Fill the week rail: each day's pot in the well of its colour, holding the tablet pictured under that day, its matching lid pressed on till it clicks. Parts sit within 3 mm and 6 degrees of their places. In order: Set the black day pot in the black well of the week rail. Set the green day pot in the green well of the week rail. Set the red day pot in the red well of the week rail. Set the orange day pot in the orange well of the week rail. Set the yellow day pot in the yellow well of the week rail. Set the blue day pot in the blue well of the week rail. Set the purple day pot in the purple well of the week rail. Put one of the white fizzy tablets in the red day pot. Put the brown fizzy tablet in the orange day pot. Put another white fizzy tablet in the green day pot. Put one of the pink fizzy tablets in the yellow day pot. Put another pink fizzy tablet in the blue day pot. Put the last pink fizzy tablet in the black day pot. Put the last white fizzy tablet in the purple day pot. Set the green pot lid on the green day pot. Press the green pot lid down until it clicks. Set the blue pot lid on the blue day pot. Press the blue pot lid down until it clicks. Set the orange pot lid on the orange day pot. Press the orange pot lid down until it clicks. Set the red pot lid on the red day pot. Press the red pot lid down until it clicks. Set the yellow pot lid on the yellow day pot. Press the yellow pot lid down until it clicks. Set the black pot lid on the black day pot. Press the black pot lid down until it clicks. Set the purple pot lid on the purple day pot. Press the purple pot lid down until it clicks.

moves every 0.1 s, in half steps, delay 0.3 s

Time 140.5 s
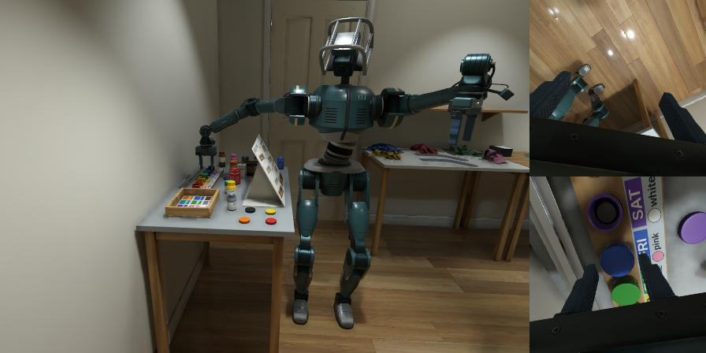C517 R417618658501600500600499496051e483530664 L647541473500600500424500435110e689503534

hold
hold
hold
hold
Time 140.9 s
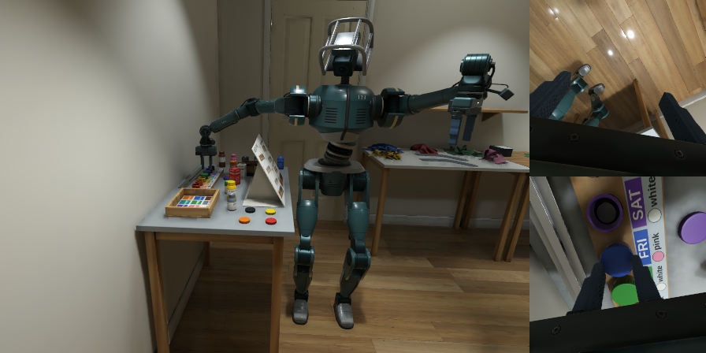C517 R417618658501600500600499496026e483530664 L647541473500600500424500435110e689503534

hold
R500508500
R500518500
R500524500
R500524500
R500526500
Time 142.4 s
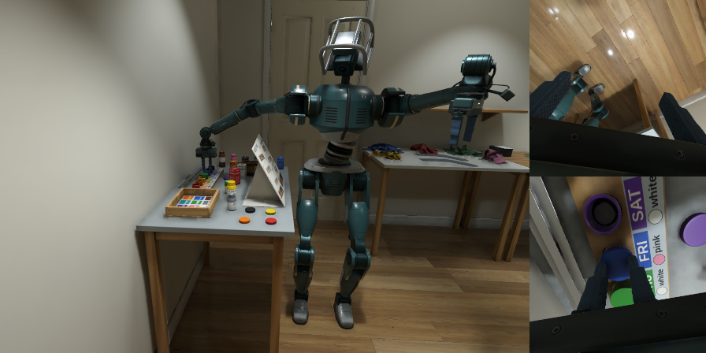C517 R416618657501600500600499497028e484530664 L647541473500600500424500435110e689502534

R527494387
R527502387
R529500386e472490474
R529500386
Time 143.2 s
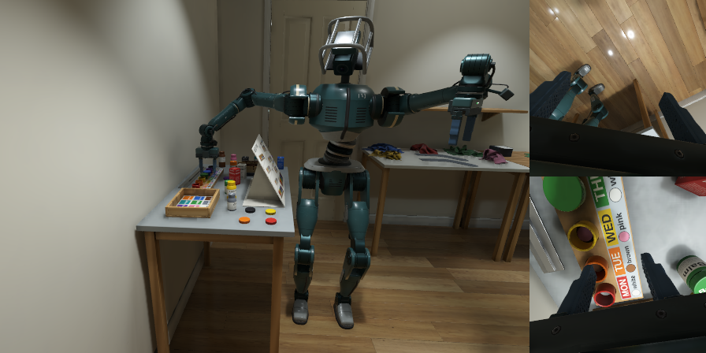C517 R427612614499600501600501497057e475517656 L647541473500600500424500435110e689502534

R528500388e457512439
R528502388e458508433
R530502388e459512426
R529500388e463518429
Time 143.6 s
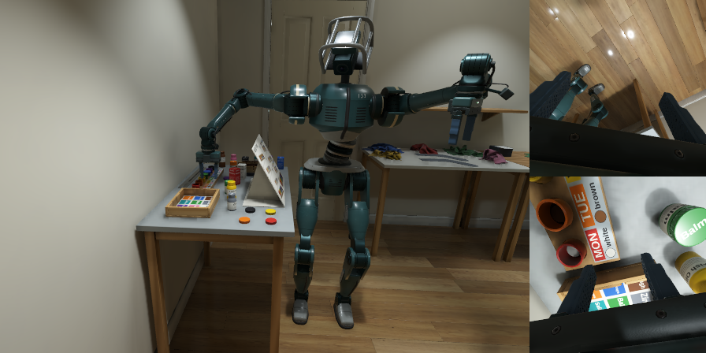C517 R433612591500600500600500497057e466519645 L647541473500600500424500435110e689502534

R527500387
R528500388
R531502391502500499500
R538502390
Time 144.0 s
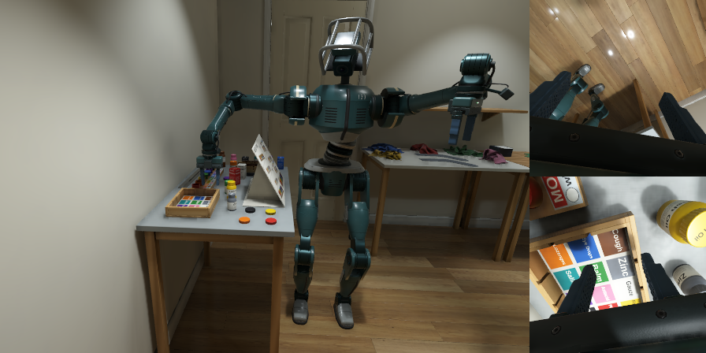C517 R438612567499600500600501497057e458522630 L647541473500600500424500435110e689502534

R543506397
R549510414
R550510429
R553512440
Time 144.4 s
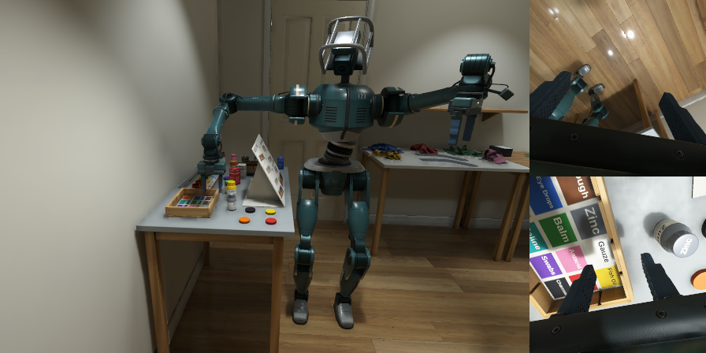C517 R446613544500600501600500497057e454524610 L647541473500600500424500435110e689502534

R557514448
R562518454
R567518458
R570520466499500498500
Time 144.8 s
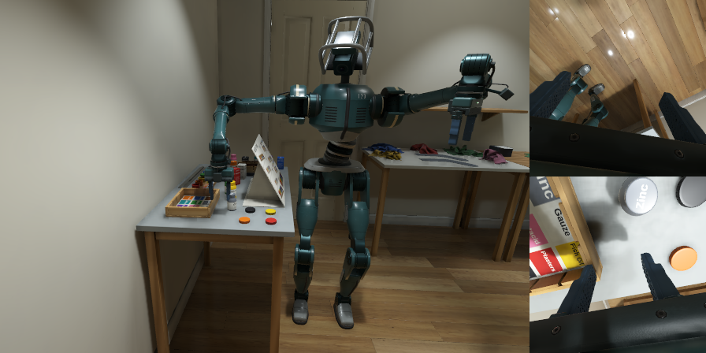C517 R457616531500600501600500497057e454526597 L647541473500600500424500435110e689502534

R573520471e509506451
R569520477
R562516481
R539512492
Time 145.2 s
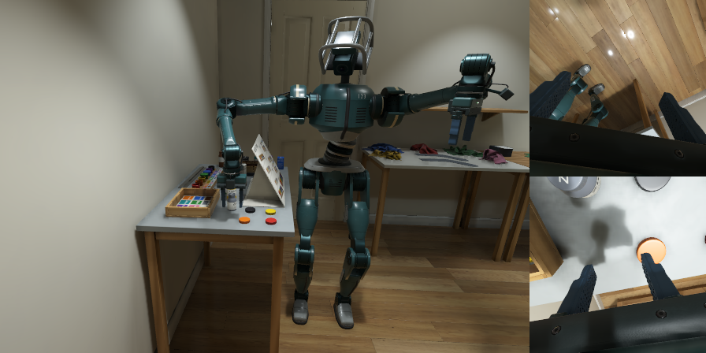C517 R471620523500600500600500497057e456528587 L647541473500600500424500435110e689502534

hold
hold
hold
R499516498
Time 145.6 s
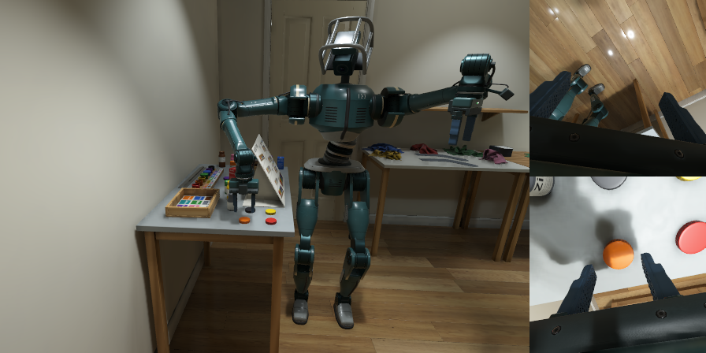C517 R480622521500600500600500497057e457529581 L647541473500600500424500435110e689502534

R501532497
R501540497
R499536498
R498530501
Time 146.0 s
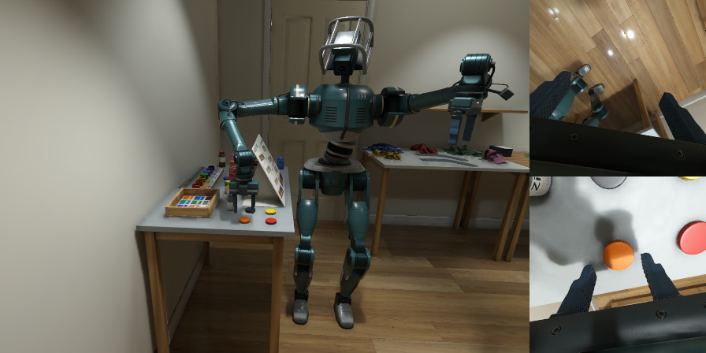C517 R480626521500600500600500497057e457530580 L647541473500600500424500435110e689502534

R500520500500500500483
R500510500
R500506500
R500502500
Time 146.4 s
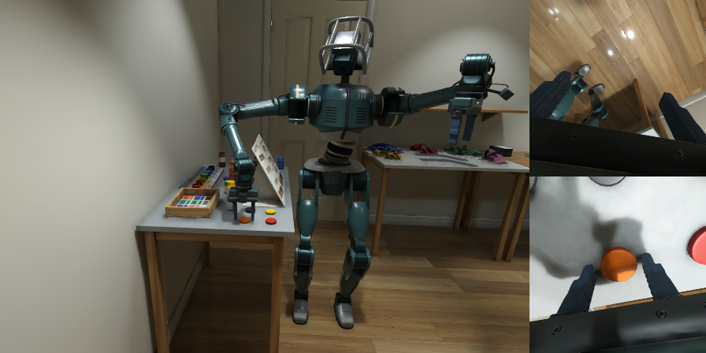C517 R479632520500600500600500497053e459533577 L647541473500600500424500435110e689502534

hold
R500502500500500500494
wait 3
R496468502
R488436503
R456426510
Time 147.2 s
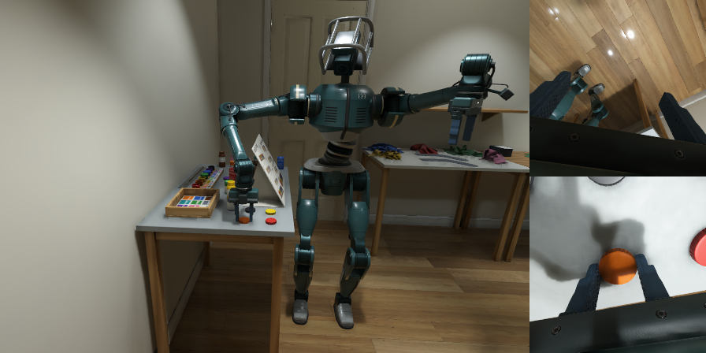C517 R480632520500600500600500497044e459533577 L647541473500600500424500435110e689502534

R426442521
R402458528
R399470534
R403478548
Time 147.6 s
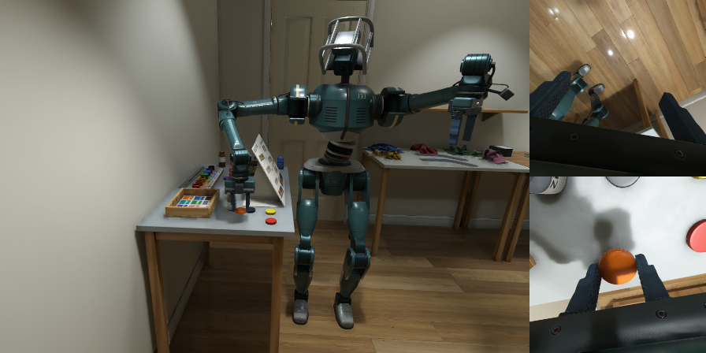C517 R471620523500600500600500497044e456528587 L648541473500600500424500435110e689502534

R411482564
R422488581
R431494592
R441498598e508490585
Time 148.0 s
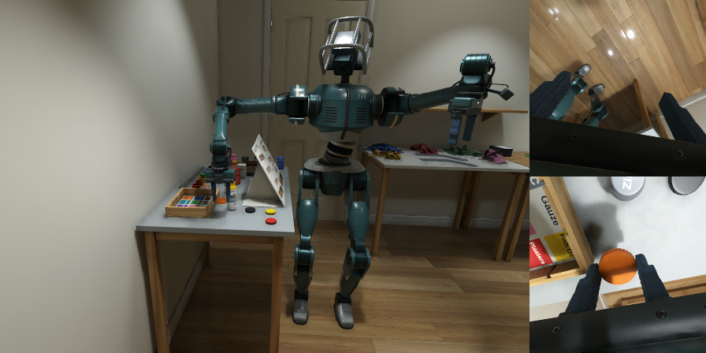C517 R451614532501600500600499497044e454526600 L647541473500600500424500435110e689502534

R449498601e511494586 Le500504500
R456500602e515492582
R458502605e519490580
R459504607501500502500
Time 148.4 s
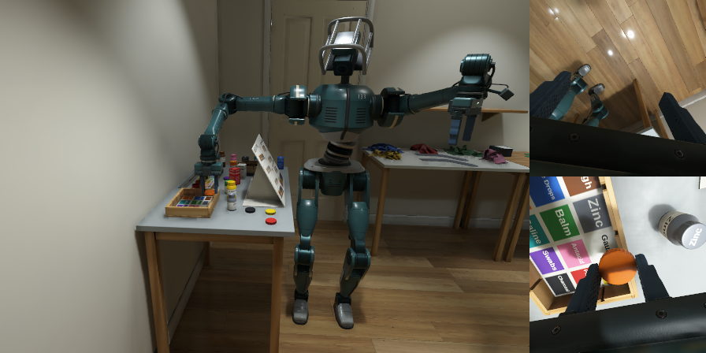C517 R439613552500600500600500497044e455524617 L647541473500600500424500435110e689503534

R458504605
R459504607
R459502607e526496558
R460502604e530498557
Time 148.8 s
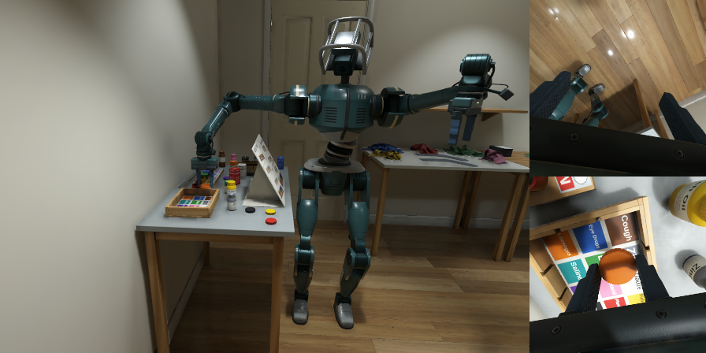C517 R430614574500600500600500497044e459521632 L647541473500600500424500435110e689502534

R458504605e529502550
R457504608
R461506597
R469518578
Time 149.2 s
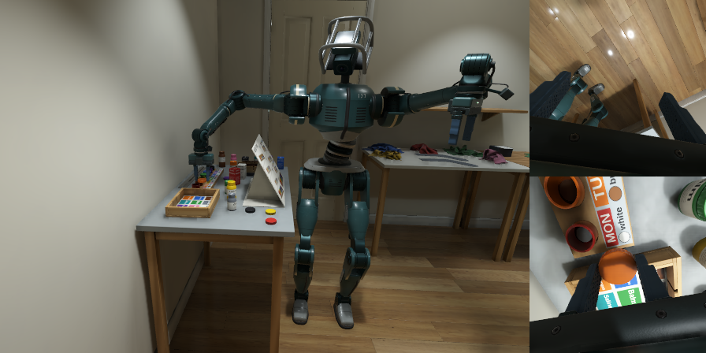C517 R422614597500600500600500497044e465521644 L647541473500600500424500435110e689502534

R479528553
R490526525
R496516506
R500508500
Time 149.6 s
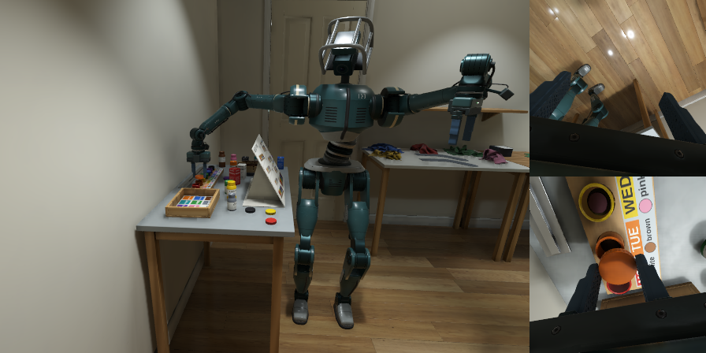C517 R415618613501600500600499497044e468522648 L647541473500600500424500435110e689502534

hold
R500500500
hold
hold
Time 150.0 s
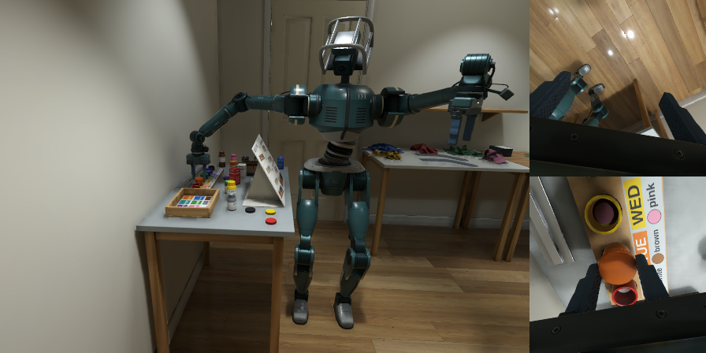C517 R415620614500600500600500497044e468523647 L647541473500600500424500435110e689502534

R497502499
R496504500
R497508499
R500510500
R500510500
R500508500498500501510e501510502
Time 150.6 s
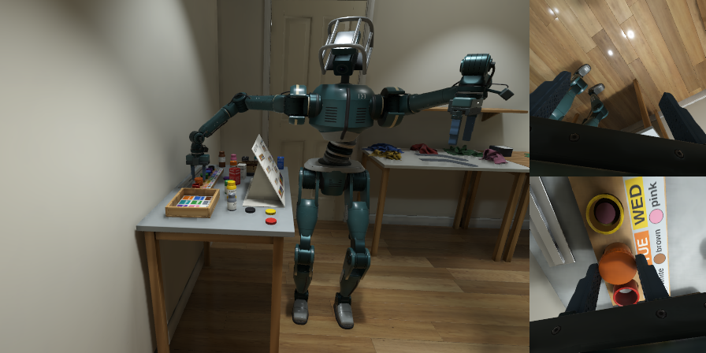C517 R414621614500600501600500497044e467524647 L647541473500600500424500435110e689502534

R500504500498500501507e502508504
Re501502502
hold
R500498500
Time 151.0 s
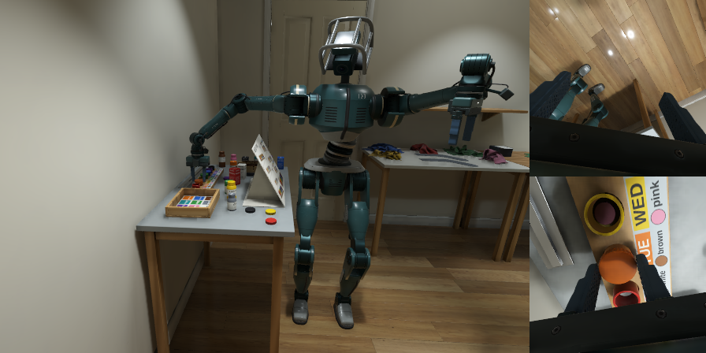C517 R415622614500600500600500497051e467525647 L647541473500600500424500435110e689502534

R500486500
R501474502
R501478502
hold
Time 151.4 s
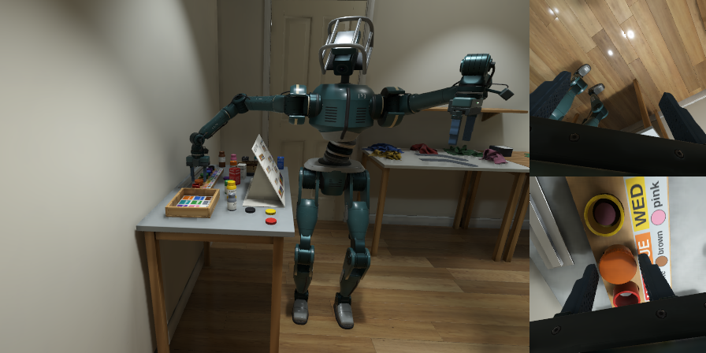C517 R414621614500600500600500497051e467524647 L647541473500600500424500435110e689502534

hold
R500500500500500500476
R500500500
hold
hold
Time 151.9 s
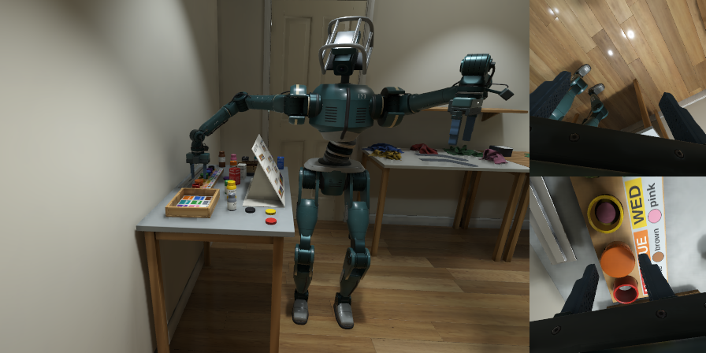C517 R415618614500600500600500497051e468523648 L647541473500600500424500435110e689502534

hold
hold
hold
hold
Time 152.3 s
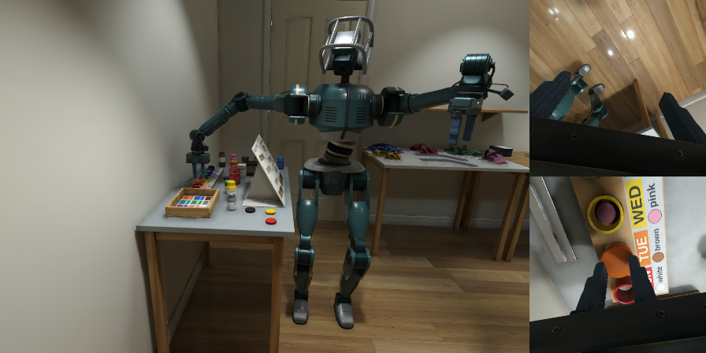C517 R415618615500600500600500497027e468523648 L647541473500600500424500435110e689502534

R500508500
R500518500
R500524500
R500522500e498516496
R500526500
R500530500
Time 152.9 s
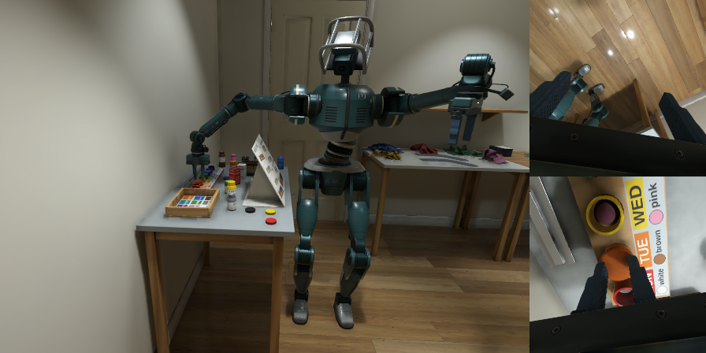C517 R415621615500600500600500497027e467524647 L647541473500600500424500435110e689502534

R499530498
hold
hold
R502498495
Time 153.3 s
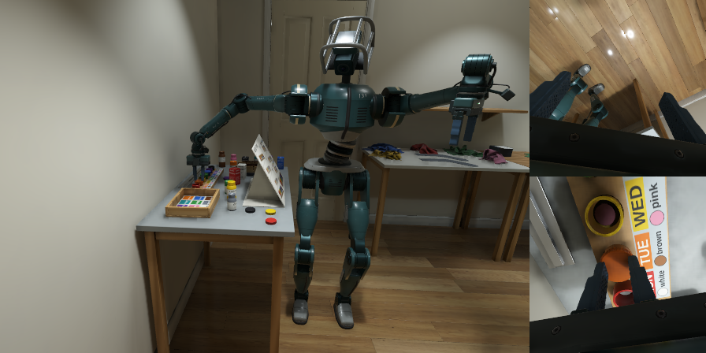C517 R415621615499600500600501496027e467525647 L648541473500600500424500435110e689502534

R505468484500500500531
R517456454500500500500
R532460424e492484488
R539478403
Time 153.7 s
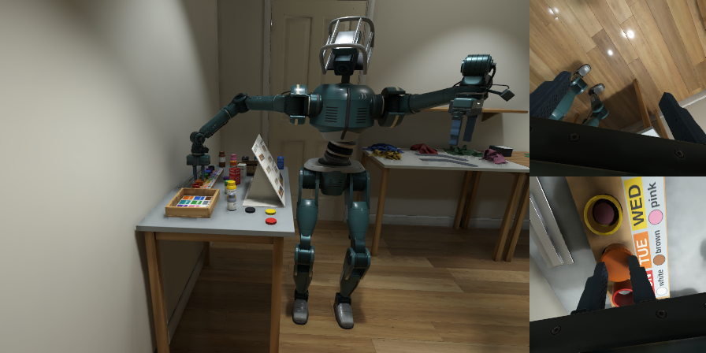C517 R415619613500600500600500496031e468523648 L647541473501600500424500435110e689502534

R538492397
R540498396
R541498397e475504454
R541498397e474514451
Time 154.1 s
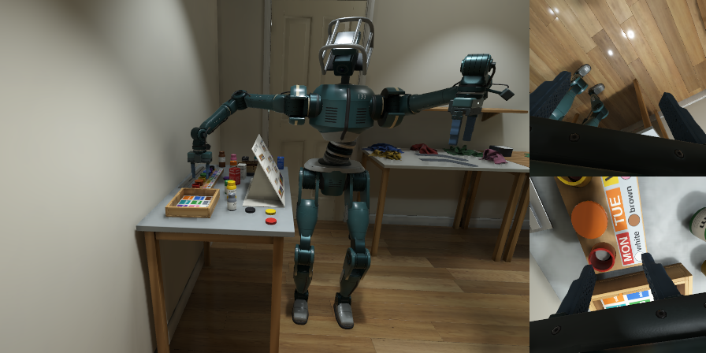C517 R422613595500600500600500497058e465520643 L647541473500600500424500435110e689502534

R540498396499500498500
R538498397
R539500398
R543496397
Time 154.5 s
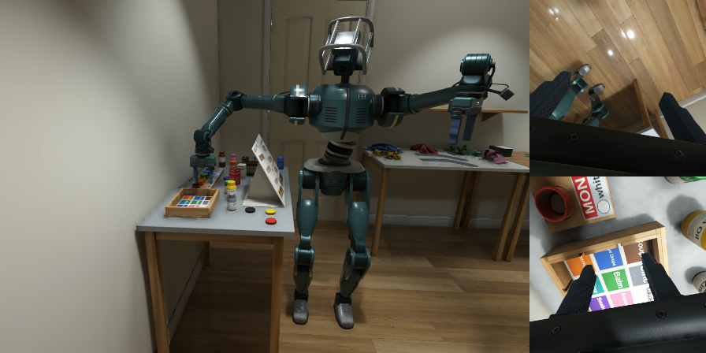C517 R430613573500600500600500497058e459521632 L647541473500600500424500435110e689502534

R546498399
R552500406
R560502408
R570504416
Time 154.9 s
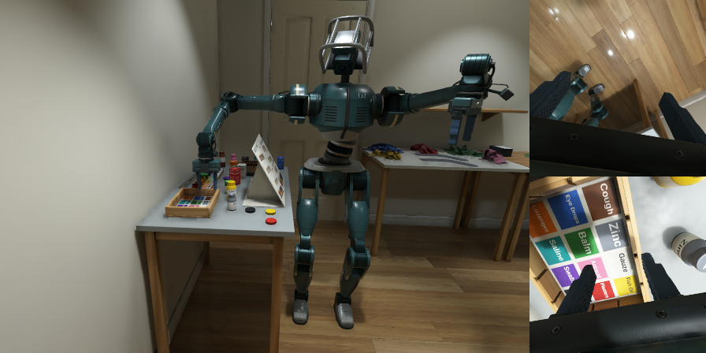C517 R439613552500600500600500497058e455523616 L647541473500600500424500435110e689502534

R578508424
R587512437
R594512447
R602514459
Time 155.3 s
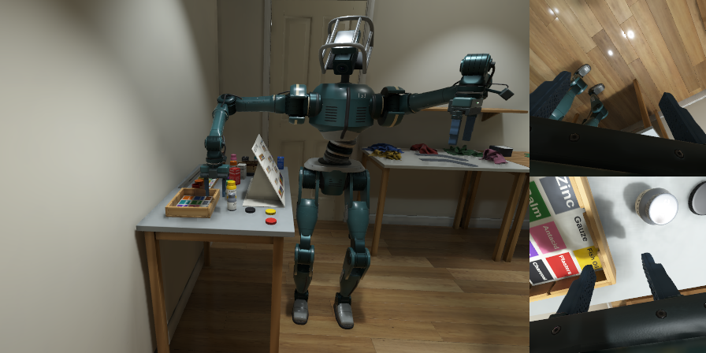C517 R453614534500600500600500496058e454525601 L647541473500600500424500435110e689502534

R603516469
R606518479
R607518483502500499500
R608518485e517508436
